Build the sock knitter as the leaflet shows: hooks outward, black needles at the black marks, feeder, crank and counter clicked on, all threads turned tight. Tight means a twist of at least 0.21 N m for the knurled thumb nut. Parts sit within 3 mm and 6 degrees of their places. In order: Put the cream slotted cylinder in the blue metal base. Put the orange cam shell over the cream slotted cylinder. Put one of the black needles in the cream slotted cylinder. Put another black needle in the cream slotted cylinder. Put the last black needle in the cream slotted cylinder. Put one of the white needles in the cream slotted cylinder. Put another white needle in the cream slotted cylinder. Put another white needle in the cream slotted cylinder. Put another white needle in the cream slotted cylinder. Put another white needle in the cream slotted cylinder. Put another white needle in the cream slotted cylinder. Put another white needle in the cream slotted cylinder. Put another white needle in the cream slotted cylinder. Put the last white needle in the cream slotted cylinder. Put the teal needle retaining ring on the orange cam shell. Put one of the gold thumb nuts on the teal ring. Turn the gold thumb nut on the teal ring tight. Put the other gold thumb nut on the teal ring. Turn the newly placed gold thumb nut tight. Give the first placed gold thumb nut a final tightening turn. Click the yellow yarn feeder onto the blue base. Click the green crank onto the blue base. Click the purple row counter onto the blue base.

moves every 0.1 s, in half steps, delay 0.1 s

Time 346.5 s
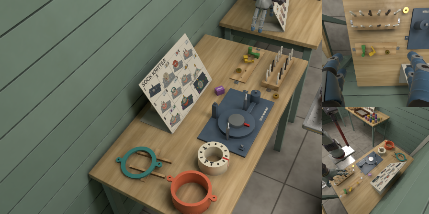C546 R600758629500600500447500415126t518426647i518574647m482574647r482426647e661664564

hold
B500500504
B500500513
B500500527
B500500541
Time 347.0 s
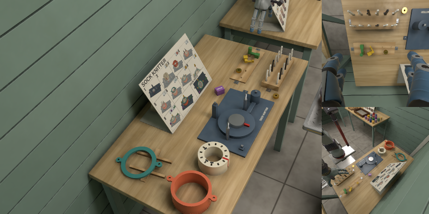C546 R596758624500600500450500413126t518426647i518574647m482574647r482426647e659664561

B500500553
B500500563
B500500571
B500500577
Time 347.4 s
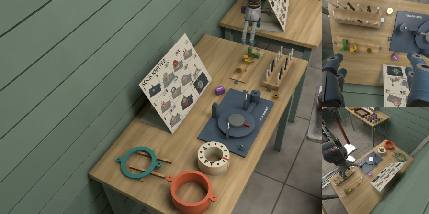C546 R580758602500600500463500407126t518426647i518574647m482574647r482426647e653664551

B500500580
B500500581
B500500579
B500500574
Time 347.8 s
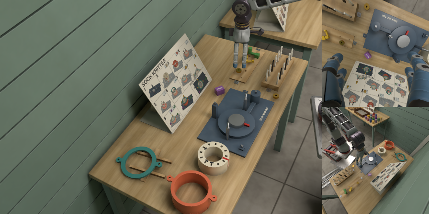C546 R563758564500600500485500401126t518426647i518574647m482574647r482426647e645664530

B500500567
B500500557
B500500546
B500500534
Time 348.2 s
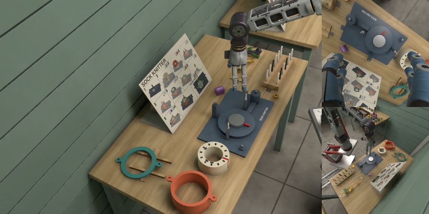C546 R555758528500600500504500400126t518426647i518574647m482574647r482426647e642664508

B500500521
hold
hold
hold
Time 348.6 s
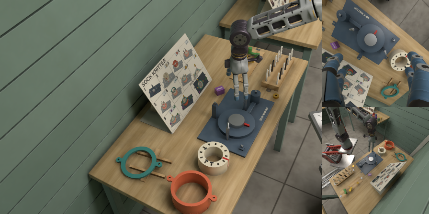C546 R554758521500600500508500400126t518426647i518574647m482574647r482426647e642664505

hold
hold
R500502500
R498514500e498514500
R498532500e496530498
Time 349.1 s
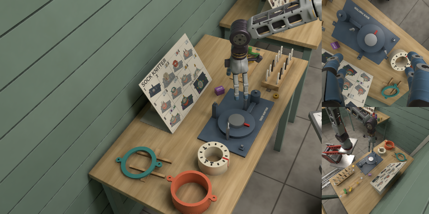C546 R554758521500600500508500400126t518426647i518574647m482574647r482426647e642664505

R498548500e496542497
R500550500e496544497
R500548500e498544498
R502536500e503540496
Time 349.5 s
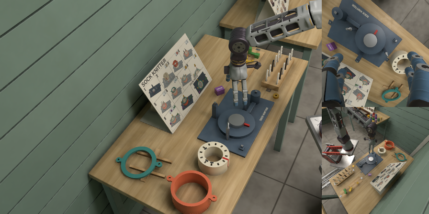C546 R554769521500600500508500400126t518426647i518574647m482574647r482426647e641673504

R502518500e504524499
R502504500
hold
hold
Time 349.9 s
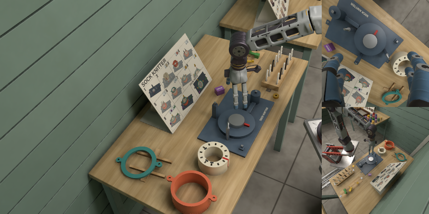C546 R554771521499600500508500400126t518426647i518574647m482574647r482426647e642676504

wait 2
E493500
E472500
E439500
E404500
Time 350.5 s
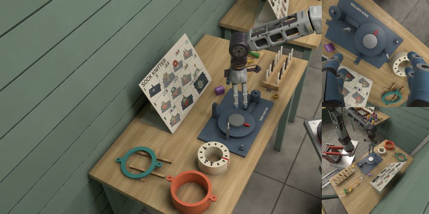C546 R554771521500600500508500400126t518426647i518574647m482574647r482426647e642676504

E379500
E370500
E380500
E407500
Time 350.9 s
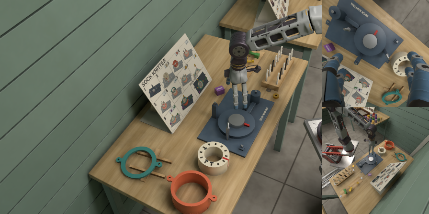C546 R554771521500600500508500400126t518426647i518574647m482574647r482426647e642676504

E444500
hold
hold
hold
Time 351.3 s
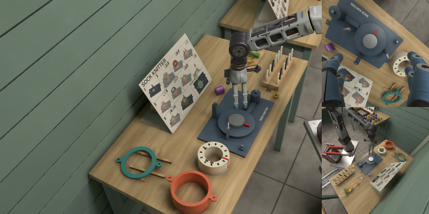C546 R554771521500600500508500400126t518426647i518574647m482574647r482426647e642676504

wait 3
Rt500499500i500501500m500501500r500499500
Rt500494497i500507497m500507497r500493497
Rt500484490i500516491m500516491r500484491
Rt500477484i500523485m500523485r500477485
Rt500479483i500523484m500523484r500477484
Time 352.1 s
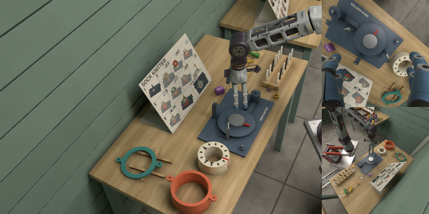C546 R554771521500600500508500400126t518420643i518580644m482580644r482420644e642676504

hold
Rt500495495
hold
hold
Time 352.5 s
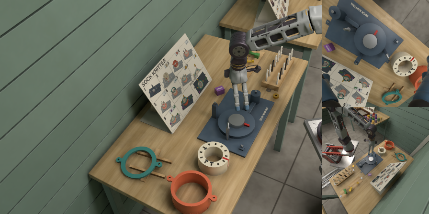C546 R554771521500600500508500400126t518399627i518602629m482602629r482398629e642676504

R489512483t500503502i500497502m500497502r500503502
R476528465t500506505i500493504m500493504r500507504
R461546442t500509508i500494504m500494504r500506504
R451558426500498500500t500505504i500494503m500494503r500506503
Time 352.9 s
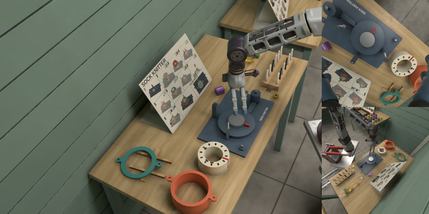C546 R551774517500600500508500400126t518403630i518597632m482597632r482403632e639676504

R443568415t500505504i500494503m500494503r500506503
R442570414500498500500t500501501i500499501m500499501r500501501
R442570414t500510506i500488507m500488507r500512507
R442570414t500501500i500498501m500498501r500502501
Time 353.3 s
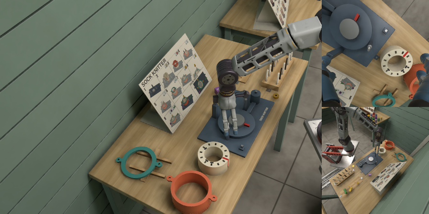C546 R540788500500600501509501400126t518408635i518593634m482593634r482407634e626681501

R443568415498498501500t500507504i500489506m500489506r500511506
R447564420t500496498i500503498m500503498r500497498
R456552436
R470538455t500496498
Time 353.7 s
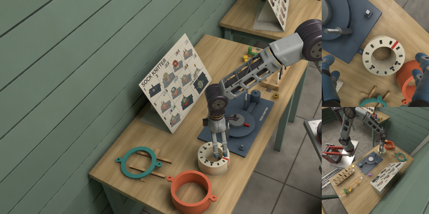C546 R529801483501600500510500401126t518412637i518586638m482586638r482414638e610688494

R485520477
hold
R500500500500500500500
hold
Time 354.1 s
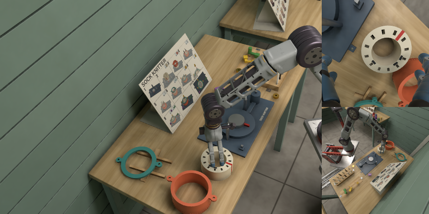C546 R526805478500600500510500401126t518409636i518590636m482590636r482410636e605692491

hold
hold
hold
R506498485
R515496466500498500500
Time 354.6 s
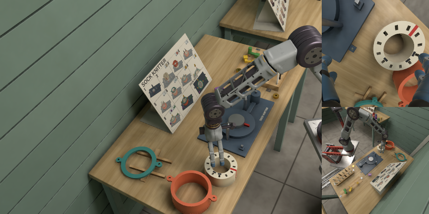C546 R526805478500600500510500401126t518409636i518590636m482590636r482410636e605692491

R523496447498496501500
R525498438498494501500
R525500443500494500500
R519502455
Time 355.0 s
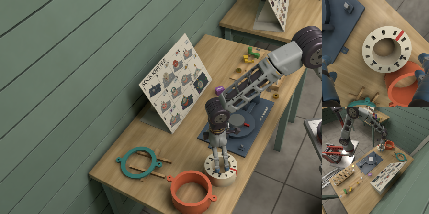C546 R530805469500600500513500401126t518409636i518590636m482590636r482410636e607690487

R510500477
R504500492
hold
hold
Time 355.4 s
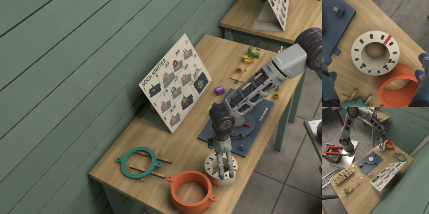C546 R533805463500600500514500401126t518409636i518590636m482590636r482410636e609690485

hold
R500518500
R500538500
R500548500
R502542499498500501500
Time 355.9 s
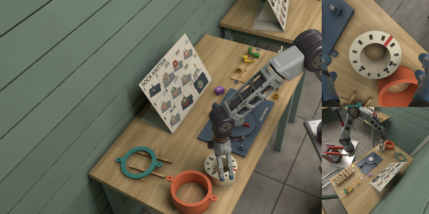C546 R533809463500600500514500401126t518409636i518590636m482590636r482410636e607691484

R500538500
R500532500
R500520500
hold
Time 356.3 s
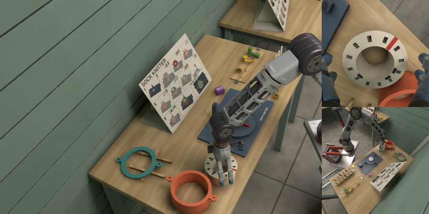C546 R533817463500600499514499401126t518409636i518590636m482590636r482410636e603694484

R500500500
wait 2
Rt500504503i500498502m500498502r500502502
Rt500508505i500495504m500495504r500505504
Rt500511507i500491506m500491506r500509506
Rt500511507i500489507m500489507r500511507
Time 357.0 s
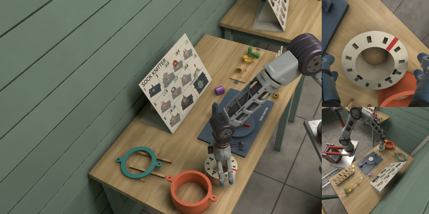C546 R533817463500600499514499401126t518416641i518586639m482586639r482414639e603694483

Rt500510506i500489507m500489507r500511507
Rt500508504i500490505m500490505r500510505
Rt500507502i500489503m500489503r500511503
Rt500505501i500489502m500489502r500511502
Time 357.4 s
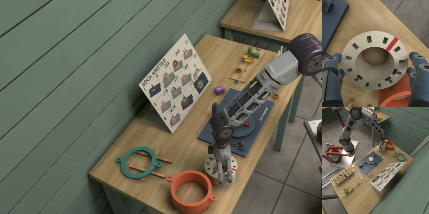C546 R533817463500600499514499401126t518428647i518573646m482573646r482427646e603694483

Rt500500499i500490500m500490500r500510500
Rt500498500i500491503m500492503r500509503
Rt500511504i500473506m500474506r500528506
Rt500526505i500456504m500457504r500547504
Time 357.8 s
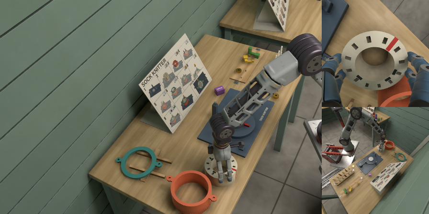C546 R533817463500600499514499401126t518427646i518568647m482568647r482429646e603694483

R501488502t500530505i500451502m500452502r500553503
R501470502m500452501r500553502
R503442510
R508414524
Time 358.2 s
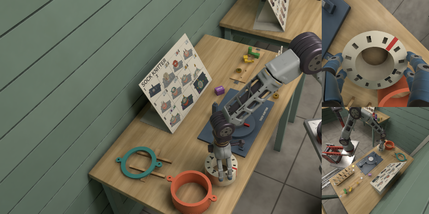C546 R533813463500600499514499401123t519429647i518568647m482567647r482430646e604693484

R517398545
R524394565500502500500
R531400580
R534404587502502499500
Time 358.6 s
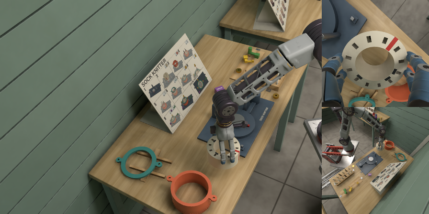C546 R537794474499600499513499401123t519429647i518568647m482567647r482430646e616686490

R536414593502504499500
R538422599
R541434607502504499500
R543446613
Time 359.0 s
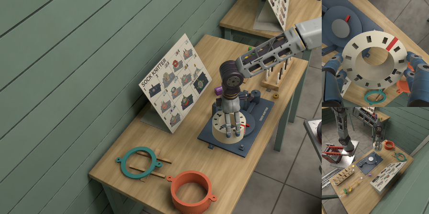C546 R544777493499600499512499401123t519429647i518568647m482567647r482430646e630679497

R545472614502502499500
R545500614502502499500
R539538604502504499500
R533572586
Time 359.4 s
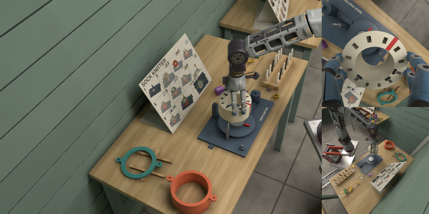C546 R553774516500600500510500400123t519429647i518568647m482567647r482430646e640676503

R523600560502502499500
R516614538502502499500
R509606521
R504582509
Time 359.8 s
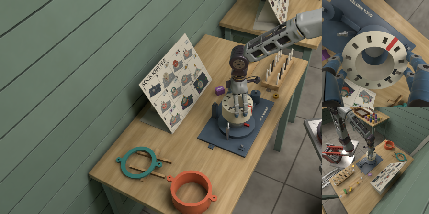C546 R557794527501600500508500400123t519429647i518568647m482567647r482430646e634678507

R501548502
R500520500
hold
R500498500
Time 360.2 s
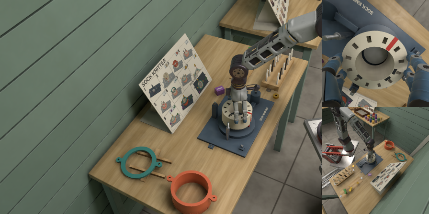C546 R557804528500600500508500400123t519429647i518568647m482567647r482430646e628680510

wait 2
R500500497498500501500
R502504496
R502508496
R500508497
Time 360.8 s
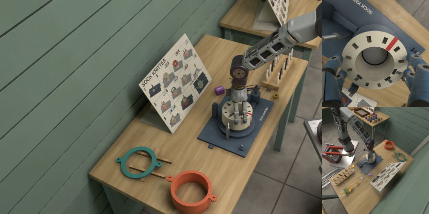C546 R558804528500600500508500400123t519429647i518568647m482567647r482430646e628680510

R500508500t499528504i501452501m501453501r501553501
R500508500
R500508500
R500508500
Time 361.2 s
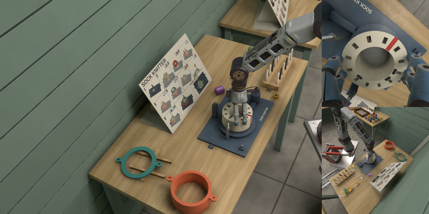C546 R558807528500600500508500400122t519430647i518568647m482567647r482430646e626681510

R500508500
R500508500
R500508500
R500506500
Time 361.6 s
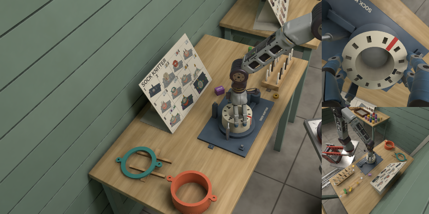C546 R558809528500600500508500400122t519430647i518568647m482567647r482430646e625682510

R500504500
hold
Ri501452501m501453501r501553501
Ri501452501m501453501r501553501
Ri501452501m501453501r501553501
R500504500t499514503i501476504m501476504r501527505
Rt500499500i500500501m500500501r500500501
R500502500i500501500m500501500r500499500
R500500500
R500488500t500500501i500499500m500499500r500501500
R500468500i500500501m500500501r500500501
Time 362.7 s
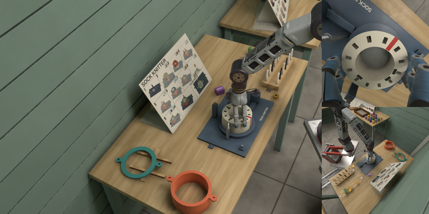C546 R558809528500600499508499400126t519427646i518571647m482570647r482428646e624682511

R496454491t500496499i500504500m500504500r500496500
R483456475t500492496i500509497m500509497r500492497
R466472448t500490494i500511494m500511494r500490495
R447486420t500489493i500512493m500513493r500489493
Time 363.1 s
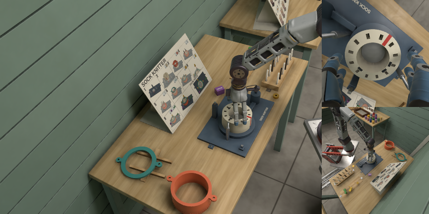C546 R556802525500600500508500400126t519424646i518574646m482574647r482424646e628680509

R432494398t500489492i500512491m500513491r500489492
R427498387t500489491i500513491m500513491r500488491
R425502386t500489490i500513491m500513491r500487491
R425504386t500489490i500514491m500514491r500486491
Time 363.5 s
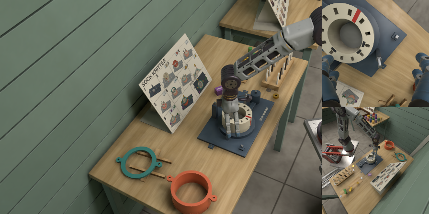C546 R544800507500600500508500400126t519410636i518588637m482588638r482412637e621683502

R425504386i500510494
R425506386498498501500
R425506386
R425506386
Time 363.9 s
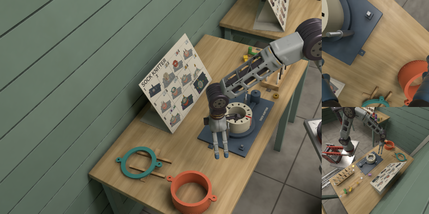C546 R529801483500600500508500400126t519400628i518601629m482602629r482399629e609689493

R425506386
R427508387500498500500
R428508389
R429510391
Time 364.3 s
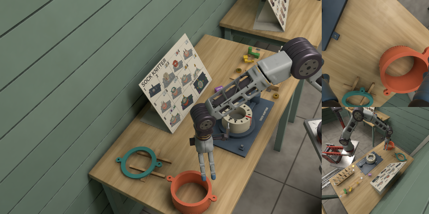C546 R514802460500600500509500400126t519400628i518602629m482602629r482399629e596699482

R439508403
R453506425
R470504455
R485504481
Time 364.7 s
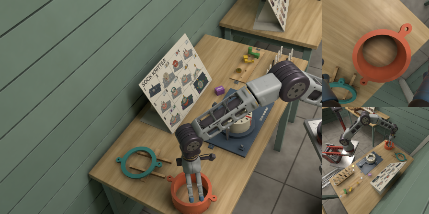C546 R502803440501600500509500400126t519400628i518602629m482602629r482399629e586713472

R496500495
hold
hold
R502518499
